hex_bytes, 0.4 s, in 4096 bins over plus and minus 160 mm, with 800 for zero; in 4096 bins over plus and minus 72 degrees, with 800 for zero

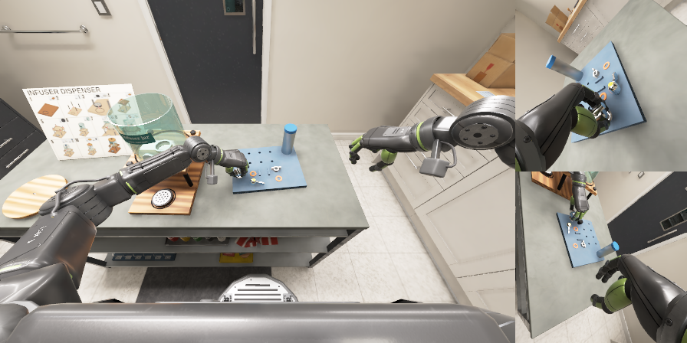R 294 358 313, 12 98 13, -71 0 70, 32, tips 15 23 124, 23 70 125, 6 71 125, -10 40 66, -21 39 59. L -79 553 427, -1 98 18, -95 5 -31, 13, tips 15 -32 124, 24 -59 125, 6 -59 125, -10 -40 66, -22 -39 60. Base. Head 0 52. Camera 600, 0 78 62, 100 0 0

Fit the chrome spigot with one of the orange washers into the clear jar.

800800800800800800AA5800800800800800800800800800800800800800800800800800800800800800FFF8236B97717E389B7BD7FA89D7A88018017C48127FA7C2800800800800800
